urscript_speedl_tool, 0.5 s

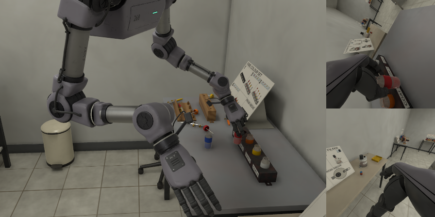R 106 509 620, 45 88 13, 28 0 -96, 96, tips 15 -12 123, 26 105 124, 5 106 125, -16 106 122, -40 102 103. L 357 705 1294, 43 90 5, -11 0 99, 30, tips 15 -23 124, 22 -69 125, 5 -68 125, -12 -42 56, -28 -40 51. Base. Camera 826, 1 42 91, 100 -1 0

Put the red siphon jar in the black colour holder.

speedl(in_tool([0.000, 0.000, 0.000, 0.00, 0.00, 0.00]), a=5) # right
rq_move(0) # right
set_thumb([0.000, 0.000, 0.000]) # right
set_index([0.000, 0.000, 0.000]) # right
set_middle([0.000, 0.000, 0.000]) # right
set_ring([0.000, 0.000, 0.000]) # right
set_little([0.000, 0.000, 0.000]) # right
speedl(in_tool([-0.110, 0.184, 0.032, -0.22, 0.02, -0.43]), a=5) # left
rq_move(215) # left
set_thumb([0.000, 0.000, 0.000]) # left
set_index([0.000, 0.000, 0.000]) # left
set_middle([0.000, 0.000, 0.000]) # left
set_ring([0.000, 0.000, 0.000]) # left
set_little([0.000, 0.000, 0.000]) # left
set_base([0.000, 0.000, 0.000])
